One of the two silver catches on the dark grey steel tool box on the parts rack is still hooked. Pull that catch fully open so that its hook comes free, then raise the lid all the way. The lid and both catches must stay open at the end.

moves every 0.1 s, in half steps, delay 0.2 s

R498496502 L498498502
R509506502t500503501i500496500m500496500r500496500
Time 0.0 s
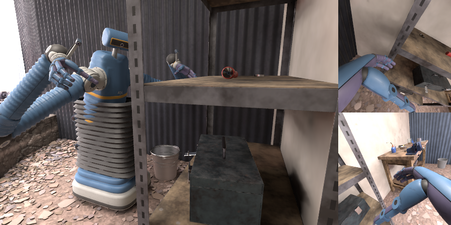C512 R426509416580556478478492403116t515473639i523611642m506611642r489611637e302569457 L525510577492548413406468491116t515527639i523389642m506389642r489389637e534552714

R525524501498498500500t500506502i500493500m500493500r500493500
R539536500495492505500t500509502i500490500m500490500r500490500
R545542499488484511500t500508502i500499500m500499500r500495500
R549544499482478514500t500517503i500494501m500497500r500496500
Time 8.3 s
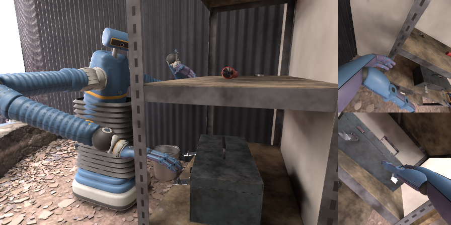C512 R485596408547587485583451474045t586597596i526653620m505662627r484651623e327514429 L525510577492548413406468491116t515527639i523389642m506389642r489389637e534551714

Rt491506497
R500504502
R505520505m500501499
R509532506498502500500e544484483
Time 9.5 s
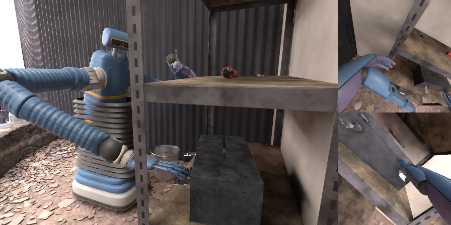C512 R491606407546587485583451473031t562621584i527660611m504672618r482663612e341508425 L525510577492548413406468491116t515527639i523389642m506389642r489389637e534551714

R502460502
R506456501
R508450500500500498500m500504495
R514444499499500494500
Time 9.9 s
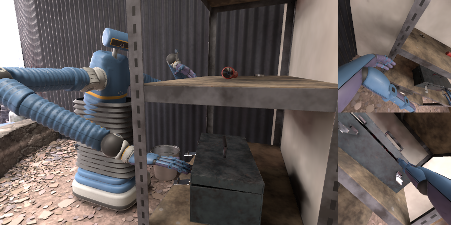C512 R492600407546587485583451473029t562621584i527660611m504669622r482663612e340507425 L525510577492548413406468491116t515527639i523389642m506389642r489389637e534552714

R520440498497500495500m500506493
R530436496497502495500m500507492
R540434496497504496500
R554436493497504495500m501506493
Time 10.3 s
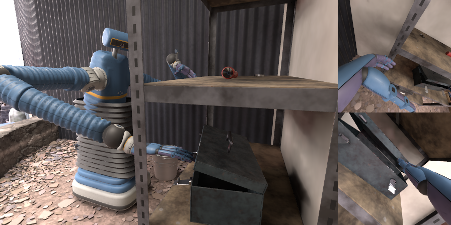C512 R496590406549586484582449473029t562621584i527660611m504670620r482663612e339505425 L525510577492548413406468491116t515527639i523389642m506389642r489389637e534552714

R567438489496502491500
R579444486495502487500
R584446483495504485500m500502498
R586452483493504485500m500501499
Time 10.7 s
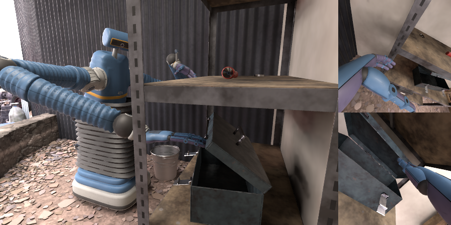C512 R509578404553583481578444472032t562621584i527660611m504674615r482663612e348498424 L526510577492548413406468491116t515527639i523389642m506389642r489389637e534552714

R586460483493504487500m500501499
R582470484493504487500m500502497
R575480487496504489500m500501498
R567488487496504489500e576506501
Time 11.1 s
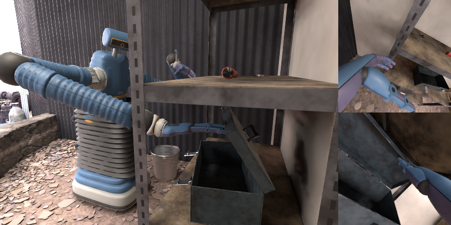C512 R528569399560577476572436472032t562621584i527660611m504675615r482663612e364496423 L526510577492548413406468490116t515527639i523389642m506389642r489389637e534552714

R563490488496504491500m500498502e580494504
R559492490495502493500m500498503e575500506
R555494491495502493500m500497503e575498508
R547498491m500498502e567492509
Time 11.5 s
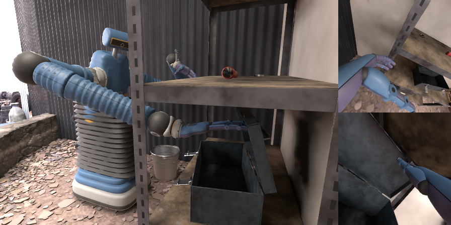C512 R543567396564572473566430472032t562621584i527660611m504674615r482663612e379496423 L526510577492548413406468490116t515527639i523389642m506389642r489389637e534551714

R541494492500502498500e559490511
R526496495e544496508
R512490500500502498500
hold
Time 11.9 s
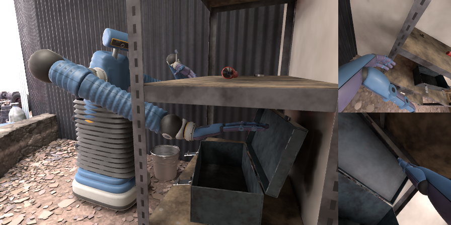C512 R553567394566570472564428472031t562621584i527660611m504672617r482663612e391494424 L526510577492548413406468490116t515527639i523389642m506389642r489389637e534552714

hold
R498492502
hold
R495494503
